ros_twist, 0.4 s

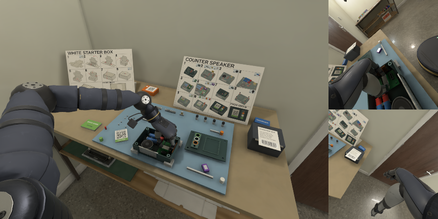R 500 -304 312, 0 0 -100, 100 0 0, 96, tips 15 -12 123, 21 106 124, 4 106 125, -13 107 122, -28 104 102. L 483 272 43, -1 -2 -100, -16 99 -2, 14, tips 15 -26 124, 15 -66 126, 7 -45 63, -10 -43 56, -22 -42 51. Base. Head 33 37. Camera 123 48 559, 67 43 -60, 54 -84 0

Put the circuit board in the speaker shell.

right_twist: {linear: {x: 0.000, y: 0.000, z: 0.000}, angular: {x: 0.00, y: 0.00, z: 0.00}}
right_gripper: {position: 0.096}
right_thumb: {thumb_x: 0.000, thumb_y: 0.000, thumb_z: 0.000}
right_index: {index_x: 0.000, index_y: 0.000, index_z: 0.000}
right_middle: {middle_x: 0.000, middle_y: 0.000, middle_z: 0.000}
right_ring: {ring_x: 0.000, ring_y: 0.000, ring_z: 0.000}
right_little: {little_x: 0.000, little_y: 0.000, little_z: 0.000}
left_twist: {linear: {x: 0.000, y: 0.000, z: 0.000}, angular: {x: 0.00, y: 0.00, z: 0.00}}
left_gripper: {position: 0.020}
left_thumb: {thumb_x: -0.002, thumb_y: 0.029, thumb_z: 0.005}
left_index: {index_x: -0.003, index_y: -0.032, index_z: 0.006}
left_middle: {middle_x: 0.000, middle_y: 0.000, middle_z: 0.000}
left_ring: {ring_x: 0.000, ring_y: 0.000, ring_z: 0.000}
left_little: {little_x: 0.000, little_y: 0.000, little_z: 0.000}
cmd_vel: {linear: {x: 0.000, y: 0.000}, angular: {z: 0.000}}
head: {pan: 0.00, tilt: 0.00}
